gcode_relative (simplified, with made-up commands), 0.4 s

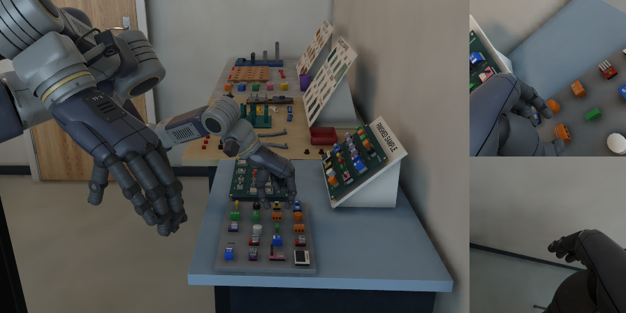R 370 -291 1098, 0 0 -100, 94 -34 0, 96, tips 15 -12 123, 21 106 124, 4 106 125, -13 107 122, -28 104 102. L 524 188 852, 4 -1 -100, -100 -4 -4, 16, tips 15 -25 124, 16 -69 126, 7 -44 74, -10 -40 66, -21 -39 60. Base. Camera 546 -759 1355, -11 92 -38, 99 11 -3

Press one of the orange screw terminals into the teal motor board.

T2 G91 G1 X-0.3 Y2.7 Z-19.0 A0.0 B0.0 C0.0 S16.3
